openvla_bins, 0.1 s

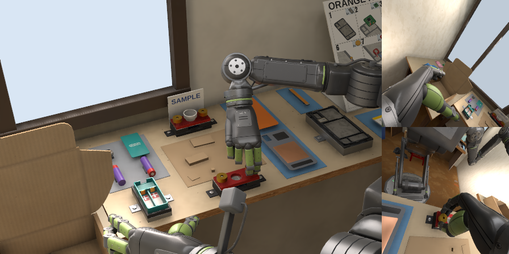R 136 87 1394, 6 83 55, 8 55 -83, 19, tips 16 28 124, 23 63 125, 7 63 125, -10 40 65, -21 39 58. L -54 140 895, -11 -18 98, 99 -1 11, 96, tips 15 12 123, 21 -106 124, 4 -106 125, -13 -107 122, -28 -104 102. Base. Camera 900, -4 -83 -56

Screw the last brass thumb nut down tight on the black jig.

128 128 128 130 143 140 9 128 128 128 128 128 128 128 128 128 128 128 127 128 128 127 128 128 128 128 128 128 255 128 128 128 128 128 128 128 128 128 128 128 128 128 128 128 128 128 128
